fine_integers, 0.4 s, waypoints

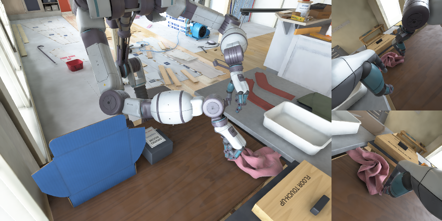R 821 57 46, 0 1 -100, 99 14 0, 0, tips 21 52 153, 25 66 155, 9 56 79. L 668 231 150, 6 -11 -99, -96 25 -9, 30, tips 21 -23 153, 22 -93 155, 9 -54 93. Base. Camera 1116 -518 736, -63 47 -61, 58 82 3
82092,5724,4559,-20554,-23619,-100,0,2081,5172,15332,2487,6633,15545,887,5572,7884,66821,23104,15027,19016,-24681,1955,3006,2146,-2315,15346,2188,-9303,15456,882,-5420,9336,0,0,0

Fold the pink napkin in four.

82261,6099,6879,-20643,-23717,-300,0,2218,6170,15015,2671,5510,15160,890,5574,7873,66805,23107,14994,19015,-24681,1951,3046,2136,-2303,15349,2147,-9238,15469,880,-5418,9344,14,-2,-1
